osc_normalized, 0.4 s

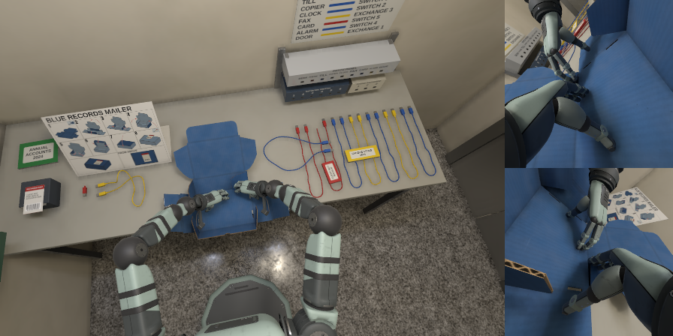R 569 -114 882, 5 7 -100, 52 85 9, 81, tips 13 -11 103, 18 86 105, 3 90 105, -11 89 102. L 556 15 861, 3 -5 -100, -40 92 -6, 81, tips 12 15 100, 18 -89 104, 3 -90 105, -10 -90 102. Base. Camera 234 -78 2084, 35 -6 -94, -19 -98 0

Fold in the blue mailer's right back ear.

[-0.208, -0.306, 0.212, 0.000, 0.000, 0.000, -1.00, 0.000, 0.000, 0.000, 0.000, 0.000, 0.000, 0.000, 0.000, 0.000, 0.000, 0.000, 0.000, -0.002, -0.002, 0.001, 0.000, 0.000, 0.000, -1.00, 0.000, 0.000, 0.000, 0.000, 0.000, 0.000, 0.000, 0.000, 0.000, 0.000, 0.000, 0.000, 0.000, 0.000, 0.000]
